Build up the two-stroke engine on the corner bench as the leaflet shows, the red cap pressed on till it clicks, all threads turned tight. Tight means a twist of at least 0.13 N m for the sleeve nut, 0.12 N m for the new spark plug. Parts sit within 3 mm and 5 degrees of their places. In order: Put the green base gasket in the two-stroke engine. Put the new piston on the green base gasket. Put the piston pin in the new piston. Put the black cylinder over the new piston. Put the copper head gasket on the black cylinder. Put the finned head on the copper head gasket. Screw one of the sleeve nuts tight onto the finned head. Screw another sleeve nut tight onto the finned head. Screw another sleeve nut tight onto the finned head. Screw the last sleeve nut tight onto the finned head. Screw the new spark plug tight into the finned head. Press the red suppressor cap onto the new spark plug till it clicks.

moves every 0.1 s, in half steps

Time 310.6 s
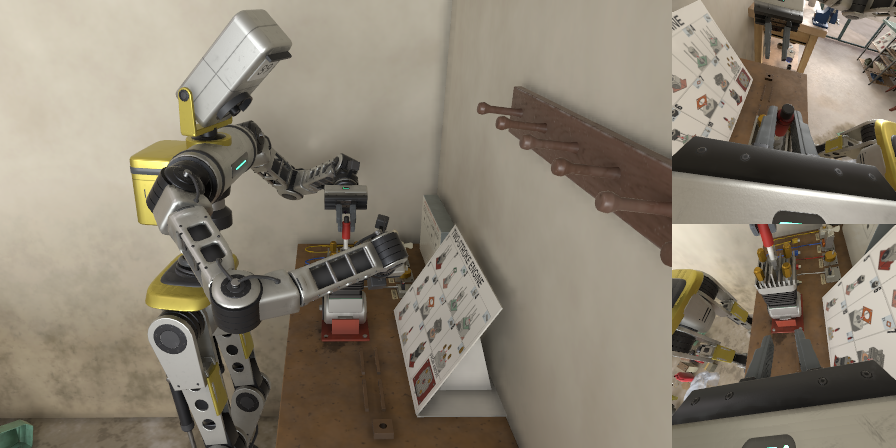C522 R514642527486564575598500519030e457616456 L505633573501547412400500499020e464637673

hold
hold
L500512500
L500522500
L500526500
L500526500
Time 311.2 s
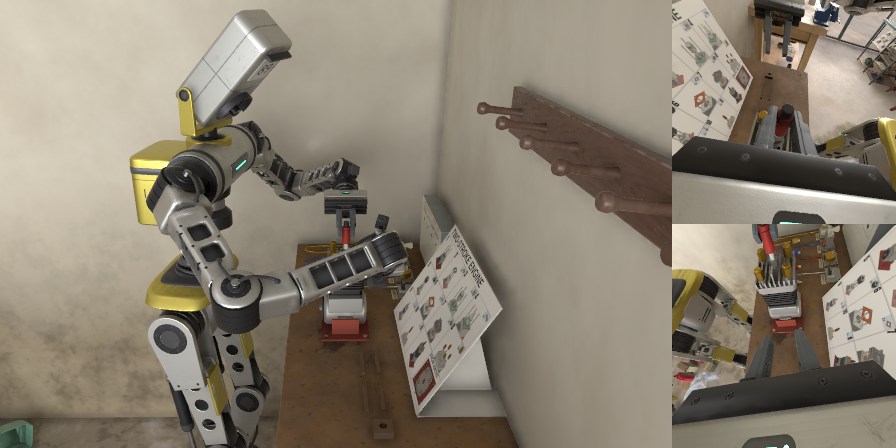C522 R514642527486564575598500519030e457616456 L505637573501547412400500499020e462638673

L500522500
L500516500
L500514500
L500514500
L500516500
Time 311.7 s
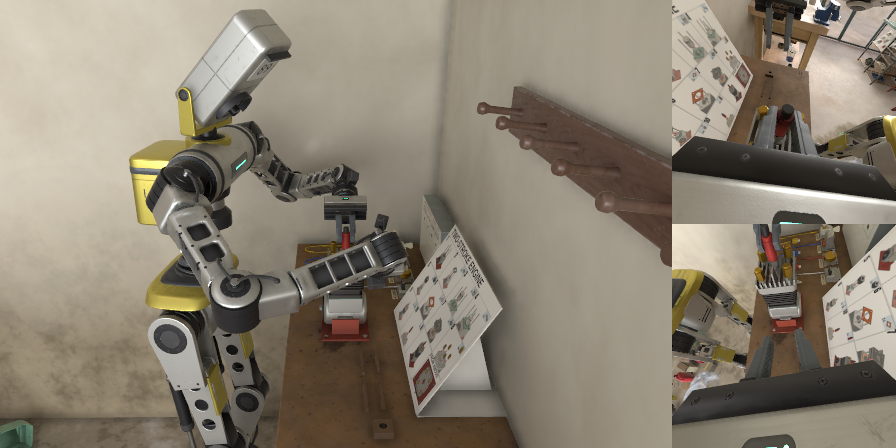C522 R514642527486564575598500519030e457616456 L505640573501546411400500499020e460639674

hold
hold
L501508499
L501504499
L500498500
L500494500
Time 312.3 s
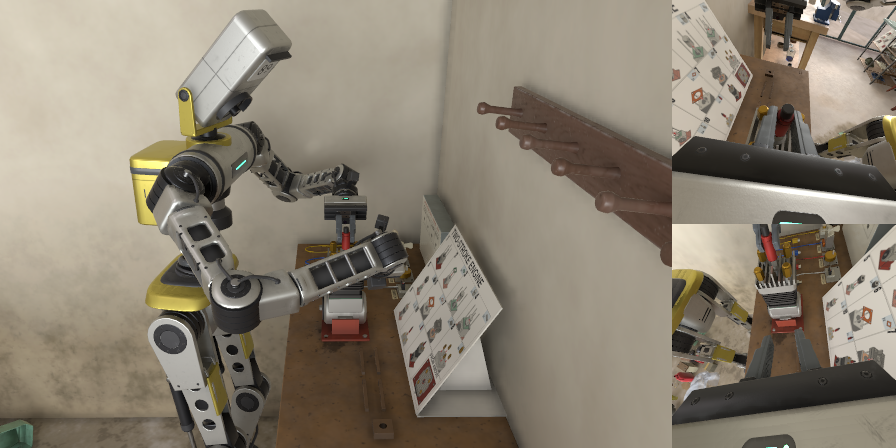C522 R514642527486564575598500519030e457616456 L505640573501546411400500499020e461639674

L500492500
hold
hold
L500500500500500500500
hold
hold
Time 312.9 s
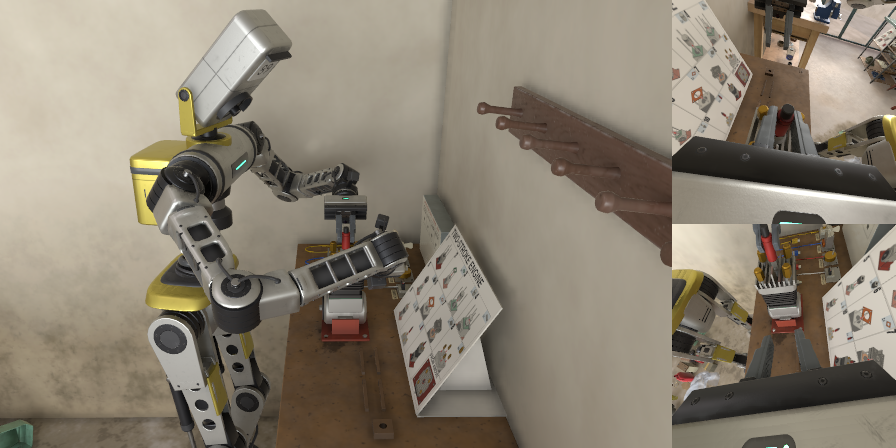C522 R514642527486564575598500519030e457616456 L505640573500547412400500499020e461639673

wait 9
L500500500500500500516
hold
hold
hold
L500498500
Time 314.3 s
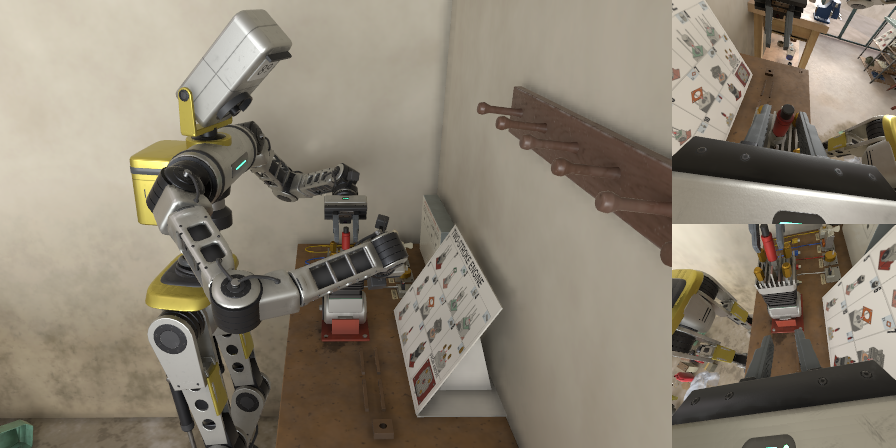C522 R514642527486564575598500519030e457616456 L505640573500547412400500499036e461639673

L500486508
L500470523
L501454538499498499500
L501444550
L499438557
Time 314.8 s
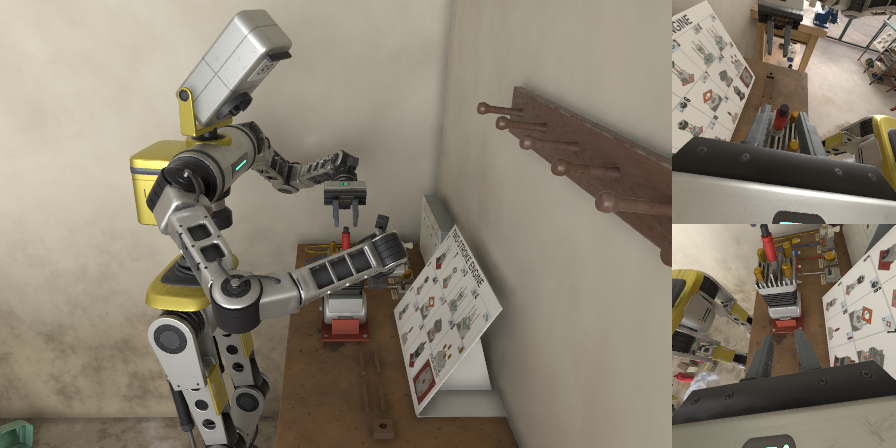C522 R514642527486564575598500519030e457616456 L505631581502547412400500498036e460633679

L499436559
L500438555
L501444550
L501460538
L500474525
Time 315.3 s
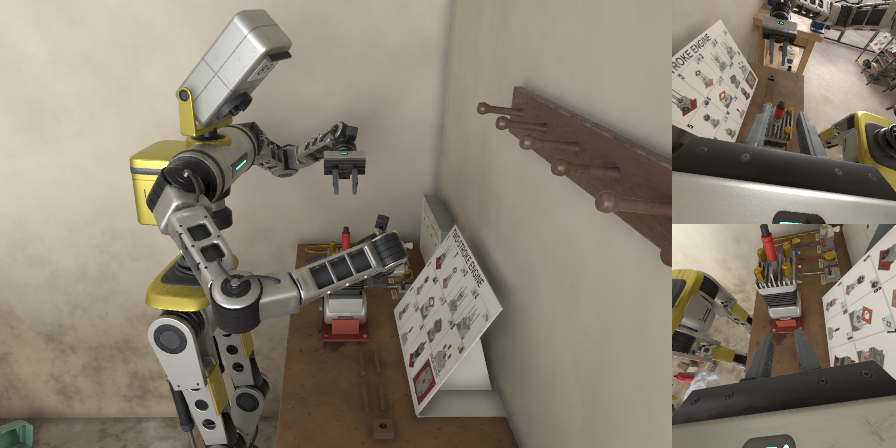C522 R514642527486564575598500519030e457616456 L505615595502547412400500498036e457623687

L500486511
hold
L500500500
L500500500
hold
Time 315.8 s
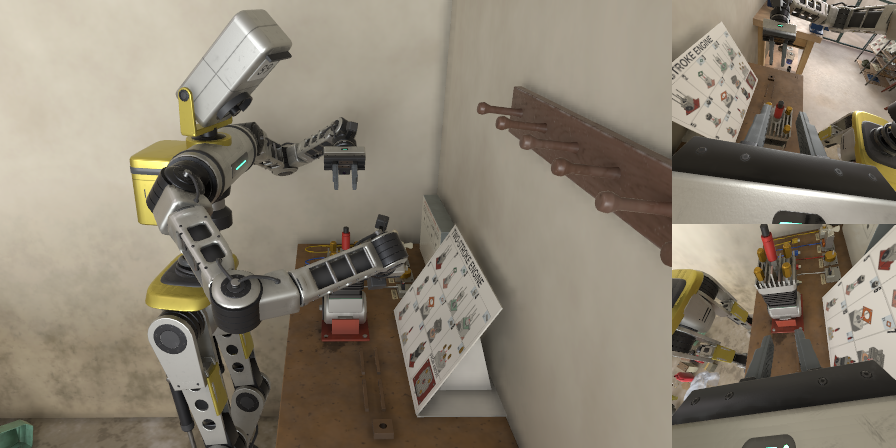C522 R514642527486564575598500519030e457616456 L504613596501547412400500499036e457622687

hold
hold
hold
hold
hold
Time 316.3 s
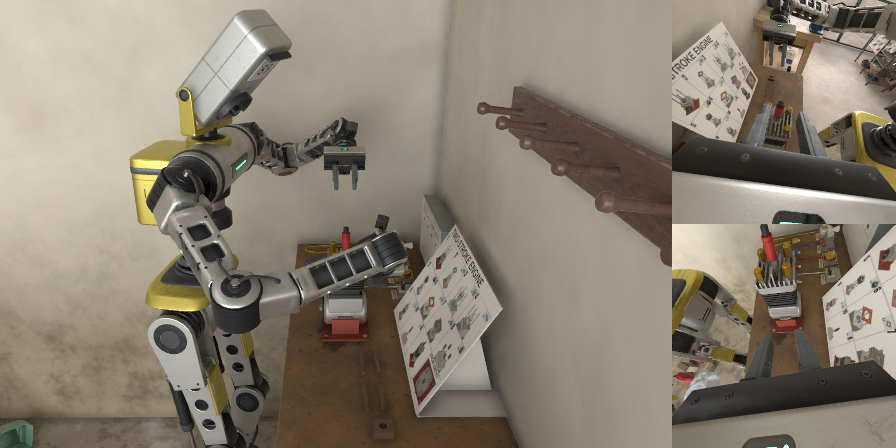C522 R514642527486564575598500519030e457616456 L504613596501547412400500499036e457622687

done
